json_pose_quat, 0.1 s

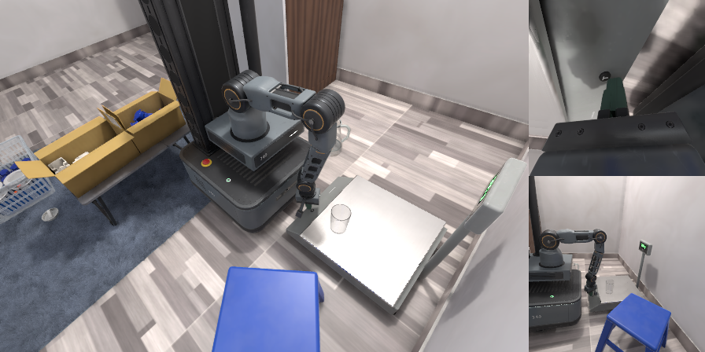R 337 49 85, 0 13 -99, -87 -49 -7, 0. Camera 742 -488 1044, -53 41 -74, 70 70 -11
{"arm": {"position": [0.337, 0.049, 0.085], "rotation": [0.058, -0.864, 0.500, 0.034], "gripper": 0.000}}

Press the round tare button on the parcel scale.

{"arm": {"position": [0.336, 0.052, 0.082], "rotation": [0.058, -0.864, 0.499, 0.034]}}
